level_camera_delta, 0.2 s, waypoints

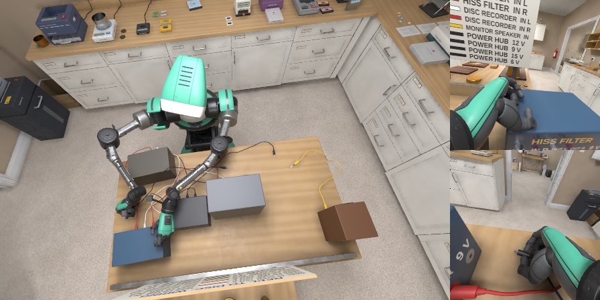R -587 1113 140, -5 90 -44, -99 2 15, 2, tips 17 33 107, 18 57 109, 7 43 75, -10 41 66, -21 39 60. L -378 982 23, -61 60 -51, -41 31 86, 15, tips 22 -26 105, 17 -69 108, 6 -43 74, -10 -40 66, -21 -39 60. Base. Camera 1110, -5 90 43, 100 5 0

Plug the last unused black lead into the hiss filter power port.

R500494498500499500498t503516490i504486489m500500498r500500498l500500498 L496511498498500499509t492510501i500499500m500500500r500500500l500500500 B500500500
